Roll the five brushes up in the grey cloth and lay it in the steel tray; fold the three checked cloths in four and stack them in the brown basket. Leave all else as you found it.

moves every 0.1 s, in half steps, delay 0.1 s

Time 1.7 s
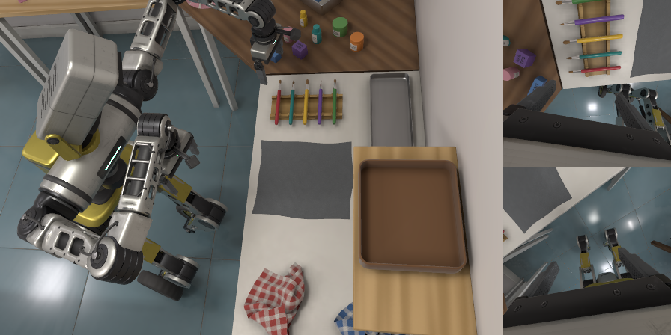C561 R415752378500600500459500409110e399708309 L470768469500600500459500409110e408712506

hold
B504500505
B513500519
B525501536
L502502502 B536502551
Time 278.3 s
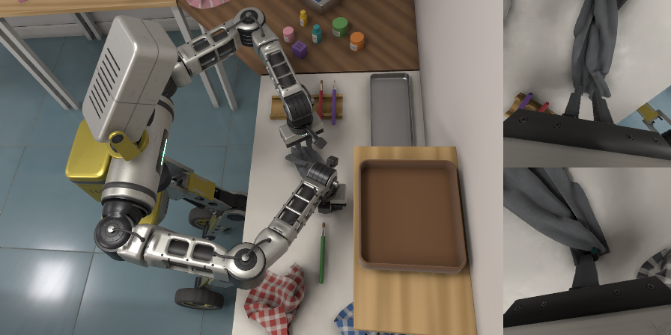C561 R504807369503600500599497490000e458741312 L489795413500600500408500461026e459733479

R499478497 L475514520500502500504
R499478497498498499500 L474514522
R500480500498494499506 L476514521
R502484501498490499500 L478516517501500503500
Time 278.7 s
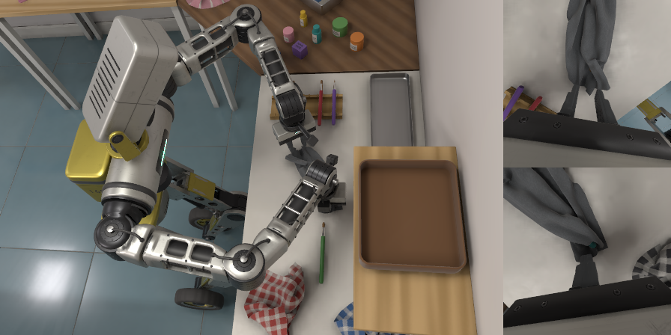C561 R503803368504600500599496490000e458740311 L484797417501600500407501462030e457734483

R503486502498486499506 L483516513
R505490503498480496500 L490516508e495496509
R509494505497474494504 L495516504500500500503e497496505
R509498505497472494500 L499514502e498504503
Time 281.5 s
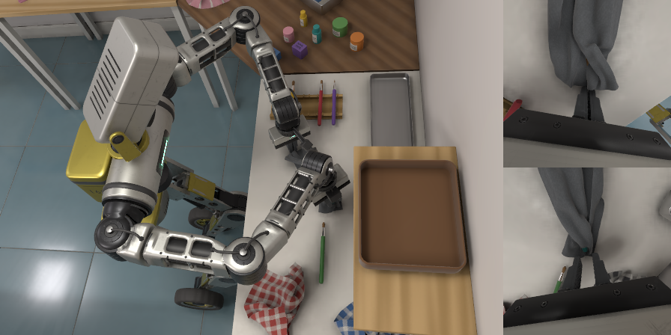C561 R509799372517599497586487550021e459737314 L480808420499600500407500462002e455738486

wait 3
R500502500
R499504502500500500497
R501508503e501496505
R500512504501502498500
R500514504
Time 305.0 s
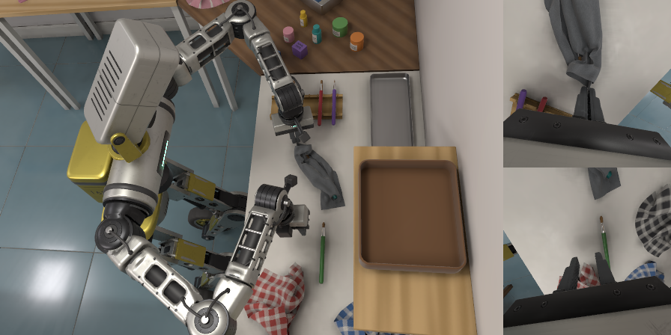C561 R483786346517598498598483491030e443732281 L484797423500600500401500484002e453734488

L502466497
L501466494501500498500
L502464492500500496500
L504462489499500495500
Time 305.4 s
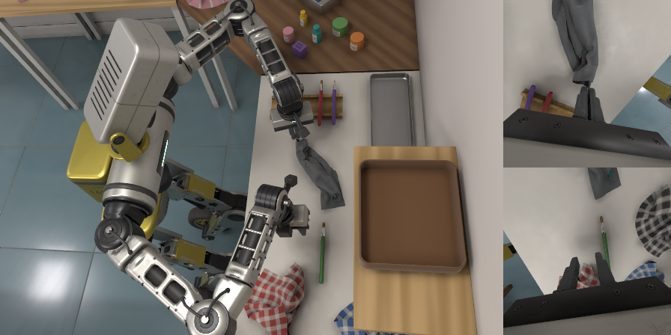C561 R483786346517598498598483491030e443732281 L484790422501600500401501484002e454732487

L505464484500502493500
L506464482500502488500
L507462481499502486500
L508462479499504486500
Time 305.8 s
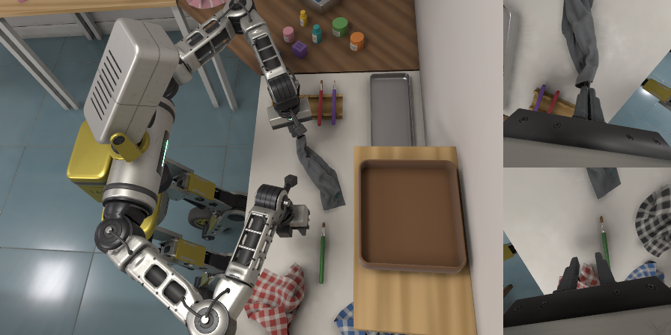C561 R483786346517598498598483491030e443732281 L485782419508600500402508485002e454728486

L509462477500504488500
L508462479500502488500
L508462479499502486500
L509462477499504486500
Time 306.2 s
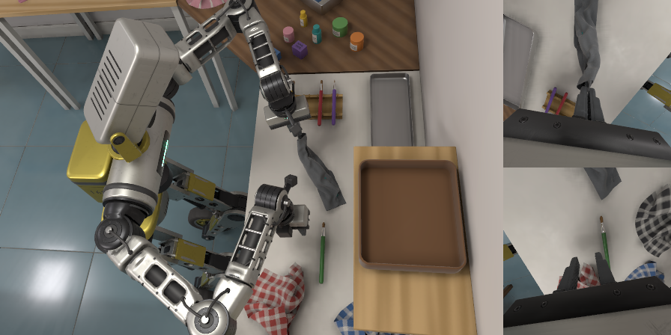C561 R483786346517598498598483491030e443732281 L487773413520598499403519487002e456724483

L509460477499502486500
L508460479499502486500e503472488
L508462479499504486500
L508462479498504487500
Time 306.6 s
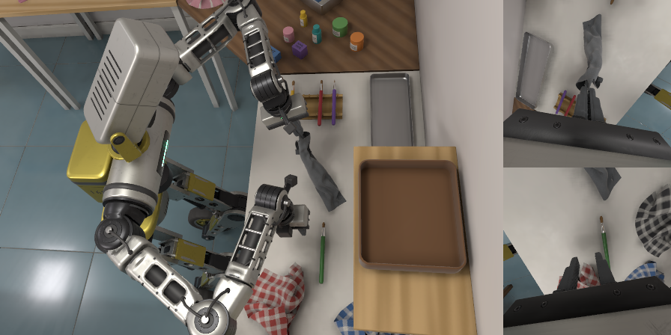C561 R483786346517598498598483491030e443732281 L489765409529596498405529489002e457720480

L508462479498502487500
L507464481499502486500
L506470482500502488500
L505474487500502493500
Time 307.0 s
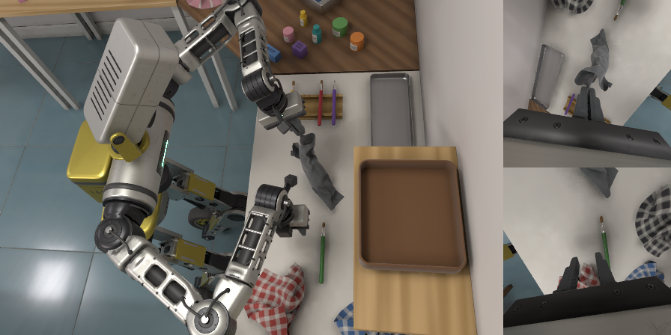C561 R483786346517598498598483491030e443732281 L490757405538592497408538491002e458716477

L503482490499502495500
L501490494500500496500
L502496497499500497500
hold
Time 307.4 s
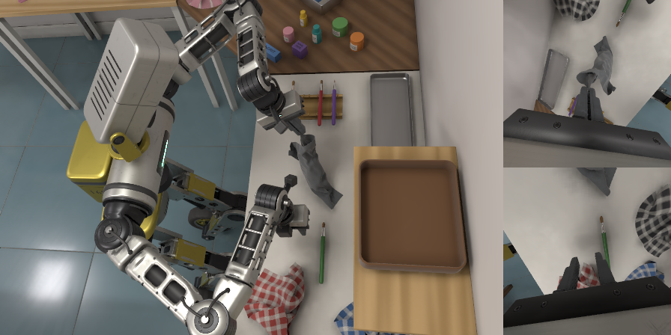C561 R483786346517598498598483491030e443732281 L491754403542591496409541491002e458714476

hold
hold
hold
hold
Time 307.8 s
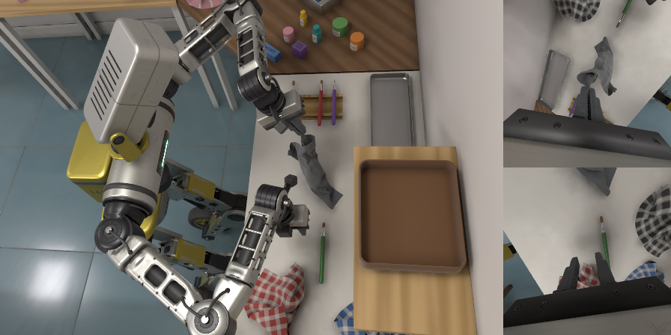C561 R483786346517598498598483491030e443732281 L491754403542591496409541491002e458714476

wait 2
L500498500500498500500
L498496499498496499500
L498492499495494497500
L498488499493490496500
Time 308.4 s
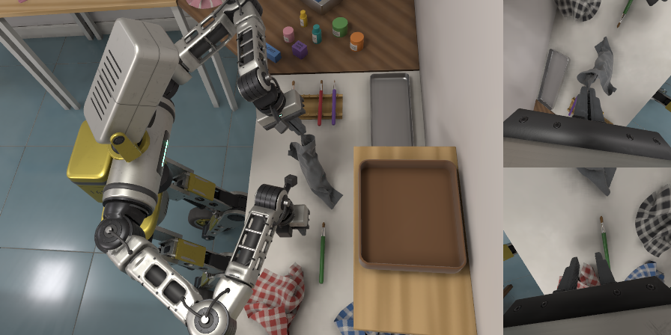C561 R483786346517598498598483491030e443732281 L491753403542591496410541490002e458713476

L498486499490488497500
L498484496489486496500
L499482497489484496500
L499482497489484496500
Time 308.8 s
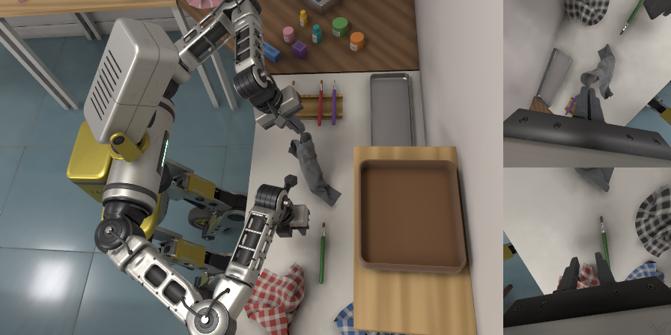C561 R483786346517598498598483491030e443732281 L490750402546589493413543477002e457713477

L498482499489484496500
L497482498487484495500
L497482498487482495500
L498482499489482496500
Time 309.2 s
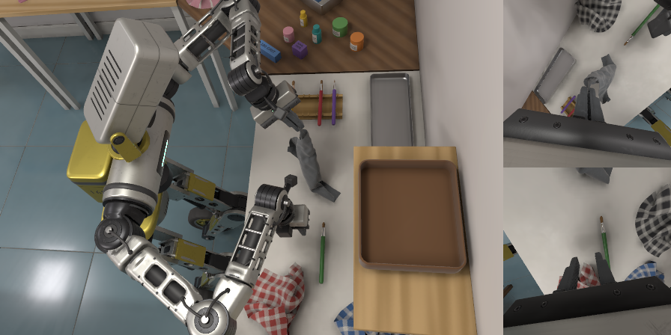C561 R483786346517598498598483491030e443732281 L490747402549587491417544464002e457712477

L499480497490484494500
L499480497488484493500
L498482499487484495500
L498482499489484496500e495488501
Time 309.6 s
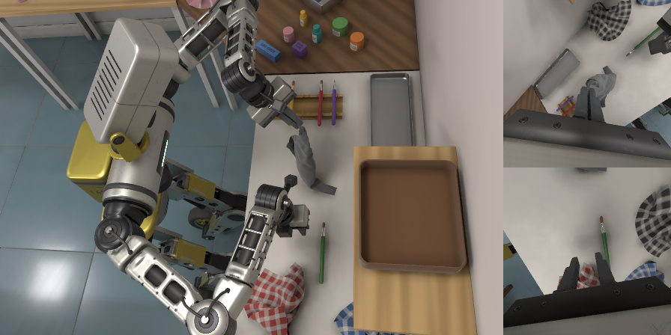C561 R483786346517598498598483491030e443732281 L490742401554583490425543450002e456710477

L498482499489484496500e496488500
L497482498487482495500e496490500
L498482499487482495500
L498480499489484496500
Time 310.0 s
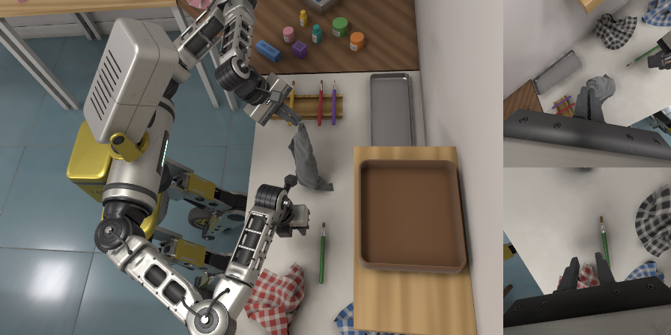C561 R483786346517598498598483491030e443732281 L489738401559580490434540437002e455708477

L498480499489484496500
L498482499487484495500
L498482499487484495500
L498482499489484496500
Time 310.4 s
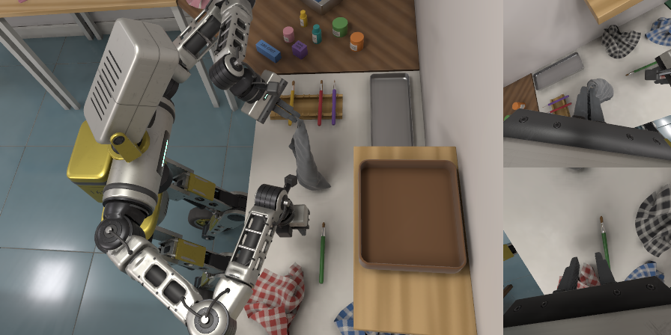C561 R483786346517598498598483491030e443732281 L489734401563577490444536426002e454707477

L497480498489484496500
L498480499488482493500
L498482499488482493500
L498484499489484496500
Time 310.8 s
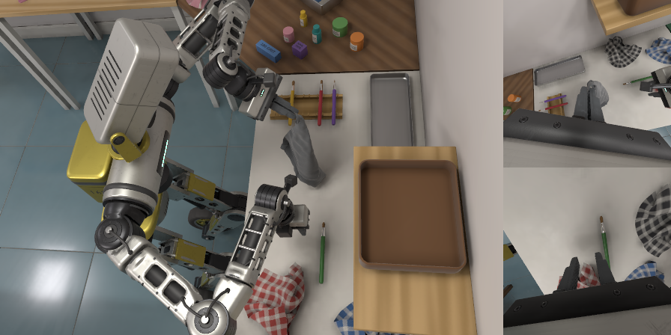C561 R483786346517598498598483491030e443732281 L488730401567574491455531416002e454705476

L498486499490488497500
L498488499492490498500
L498492499495492497500
L500494500
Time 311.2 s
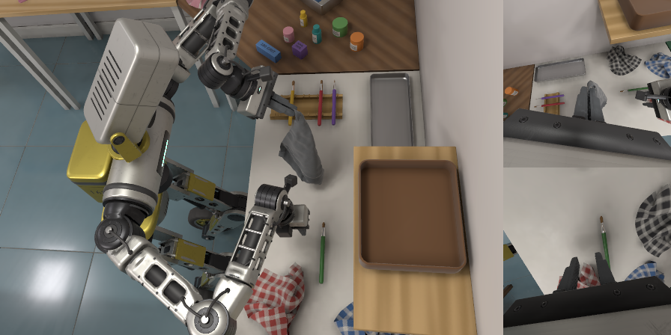C561 R483786346517598498598483491030e443732281 L488727400570571493466525410002e454703474

hold
hold
hold
hold
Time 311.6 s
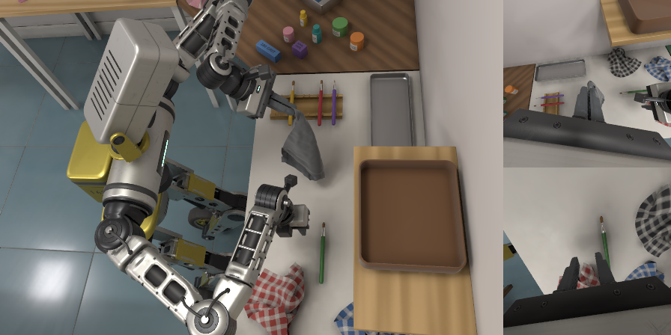C561 R483786346517598498598483491030e443732281 L488726400571571493467525409002e454703474

hold
hold
hold
hold
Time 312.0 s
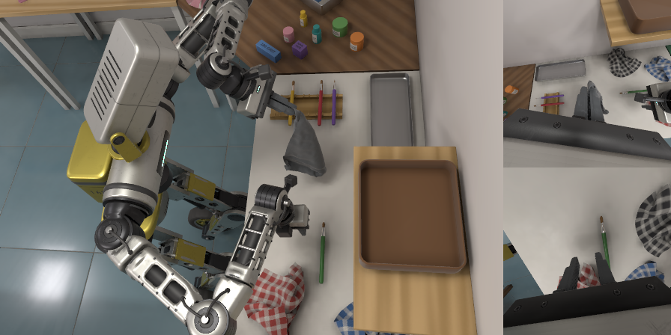C561 R483786346517598498598483491030e443732281 L488726400571571493467525409002e454703474

hold
hold
hold
hold
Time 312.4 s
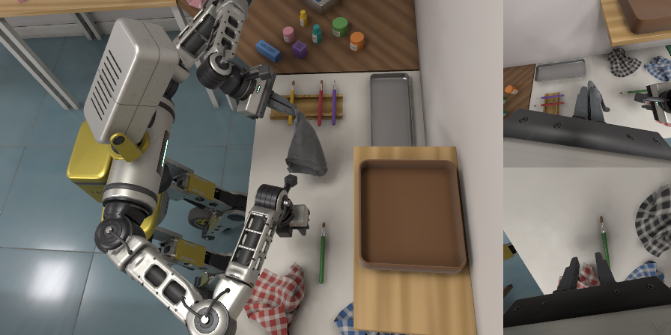C561 R483786346517598498598483491030e443732281 L488726400571571493467525409002e454703474

hold
hold
hold
hold
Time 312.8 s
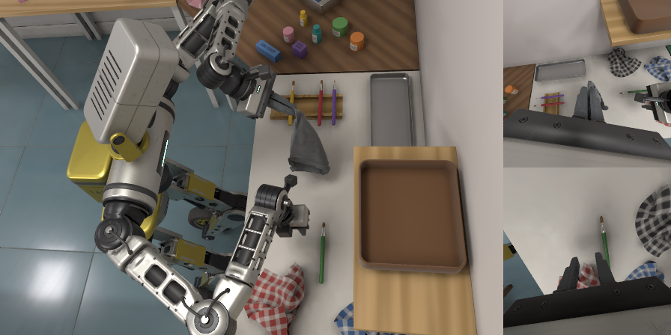C561 R483786346517598498598483491030e443732281 L488726400571571493467525409002e454703474

hold
hold
hold
hold
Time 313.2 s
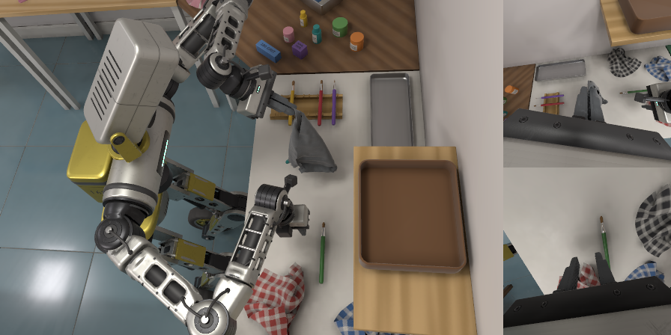C561 R483786346517598498598483491030e443732281 L488726400571571493467525409002e454703474

hold
hold
hold
hold
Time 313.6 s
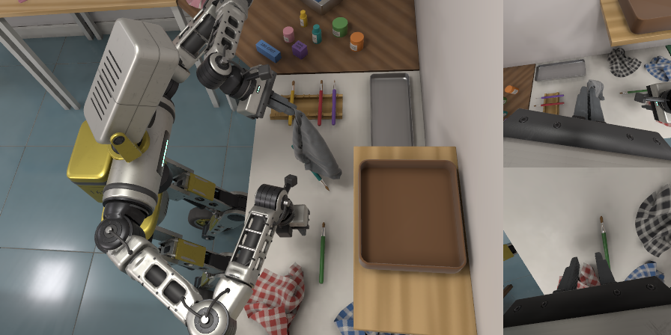C561 R483786346517598498598483491030e443732281 L488726400571571493467525409002e454703474

hold
hold
hold
hold
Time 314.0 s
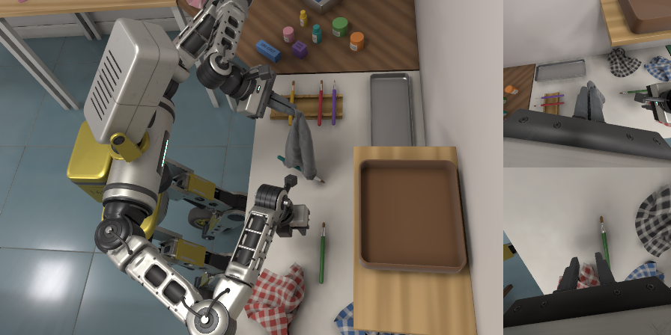C561 R483786346517598498598483491030e443732281 L488726400571571493467525409002e454703474

hold
hold
hold
hold
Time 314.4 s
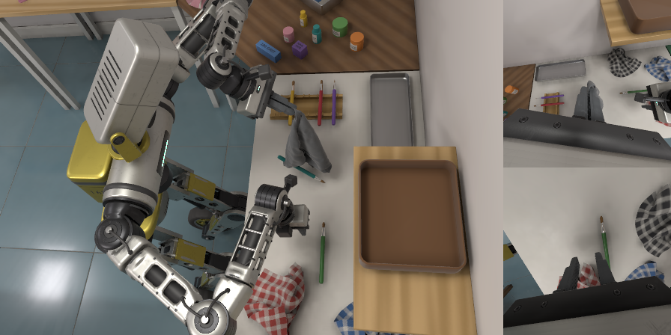C561 R483786346517598498598483491030e443732281 L488726400571571493467525409002e454703474

hold
hold
hold
hold
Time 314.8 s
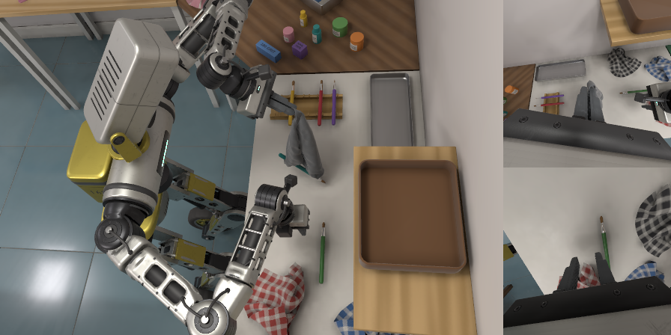C561 R483786346517598498598483491030e443732281 L488726400571571493467525409002e454703474

hold
hold
hold
hold
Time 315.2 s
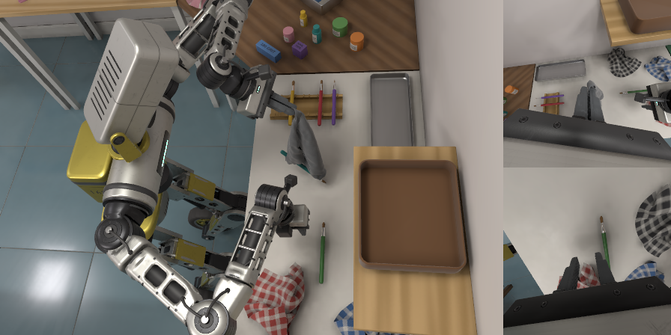C561 R483786346517598498598483491030e443732281 L488726400571571493467525409002e454703474

hold
hold
hold
hold
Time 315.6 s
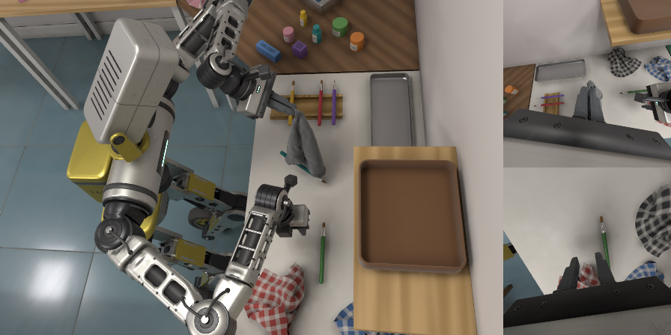C561 R483786346517598498598483491030e443732281 L488726400571571493467525409002e454703474

hold
hold
hold
hold
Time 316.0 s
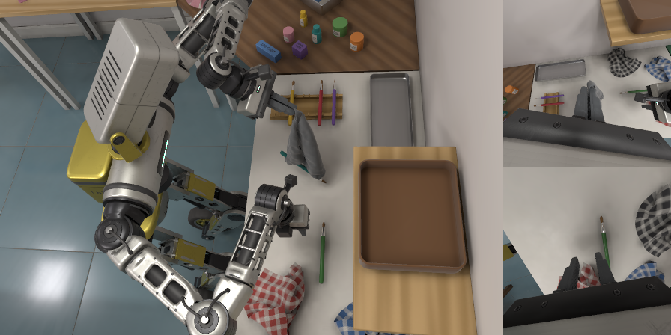C561 R483786346517598498598483491030e443732281 L488726400571571493467525409002e454703474

hold
hold
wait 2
L499500502
L497502505
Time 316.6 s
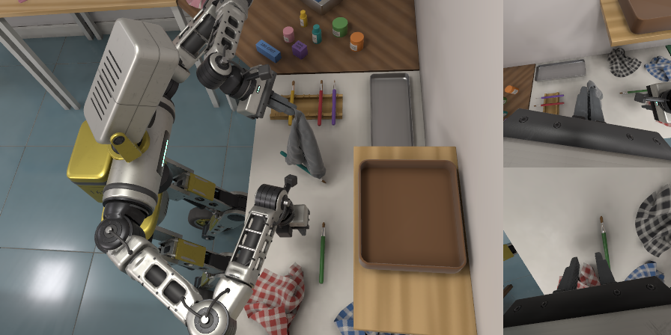C561 R483786346517598498598483491030e443732281 L488726400571571493467525409002e454703474

L496504511
L495506516
L493508519
L494510522
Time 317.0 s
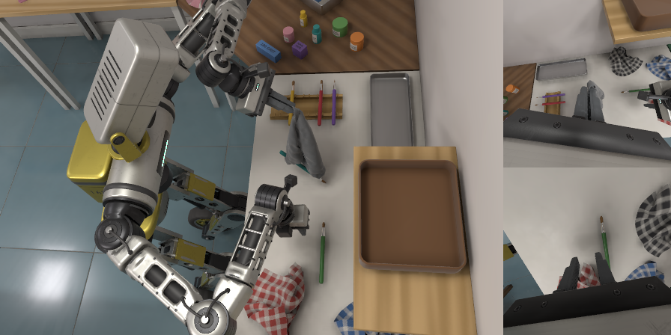C561 R483786346517598498598483491030e443732281 L487727403571571493467525409002e453703477

L493510524
L492510525
L491510527499498502500
L491512527
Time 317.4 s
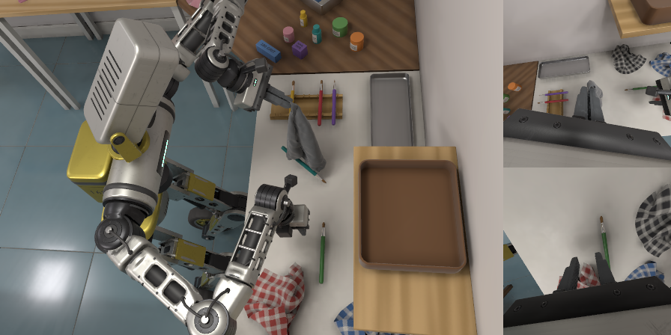C561 R483786346517598498598483491030e443732281 L485730408571571493467525409002e451706482

L492512525500500500500e481508528
L492510525
L492510525
L492512525
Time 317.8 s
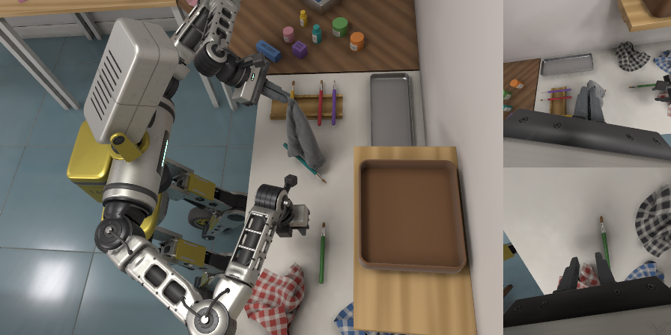C561 R483786346517598498598483491030e443732281 L484732414570571493467525409002e447708488

L493514524501500503500
L493516524500500504500
L494520522500498507500
L493522519500498507500
